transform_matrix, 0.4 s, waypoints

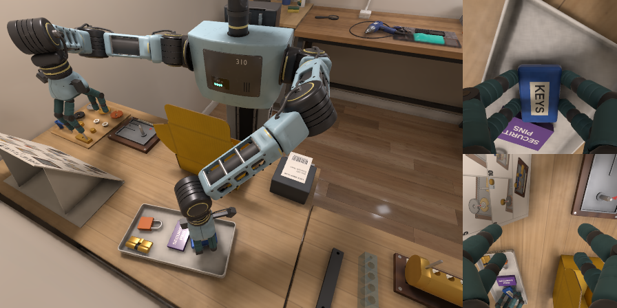R 425 -339 256, 0 0 -100, -100 0 0, 80, tips 19 -48 131, 19 48 131, -19 48 131, -19 -48 131. L 557 71 25, 0 0 -100, 84 54 0, 40, tips 19 28 130, 19 -28 131, -19 -28 131, -19 28 131. Base. Camera 752 242 647, -62 -25 -74, -35 94 -3
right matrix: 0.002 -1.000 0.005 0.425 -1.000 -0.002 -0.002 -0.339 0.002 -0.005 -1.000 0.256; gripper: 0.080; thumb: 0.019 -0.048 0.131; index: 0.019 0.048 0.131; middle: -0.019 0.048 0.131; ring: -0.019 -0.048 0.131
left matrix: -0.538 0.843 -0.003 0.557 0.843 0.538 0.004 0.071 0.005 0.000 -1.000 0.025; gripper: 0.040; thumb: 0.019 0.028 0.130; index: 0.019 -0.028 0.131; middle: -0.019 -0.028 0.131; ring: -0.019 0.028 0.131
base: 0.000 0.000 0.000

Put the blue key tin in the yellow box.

right matrix: 0.002 -1.000 0.005 0.425 -1.000 -0.002 -0.003 -0.339 0.003 -0.005 -1.000 0.257; gripper: 0.079
left matrix: -0.369 0.929 -0.002 0.515 0.929 0.369 -0.002 0.048 -0.001 -0.003 -1.000 0.170; gripper: 0.025; thumb: 0.019 0.018 0.128; index: 0.019 -0.012 0.126; middle: -0.019 -0.013 0.127; ring: -0.019 0.012 0.127
